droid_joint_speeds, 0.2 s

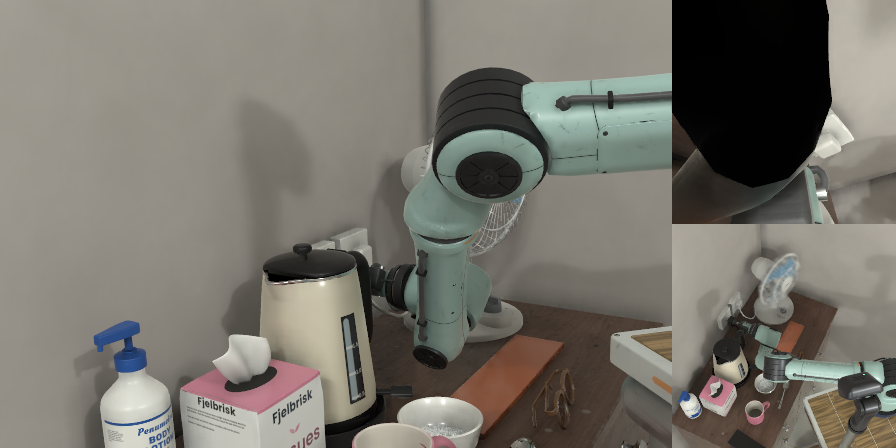R joints -67 88 -38 88 17 -73 -26, 855 386 137, 71 71 0, 35 -34 87, 0. Camera -176 575 454, 96 -17 -22, -19 -98 -5

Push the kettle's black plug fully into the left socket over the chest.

[0.04, 0.00, 0.00, -0.13, -0.02, 0.10, -0.02, 1.00]
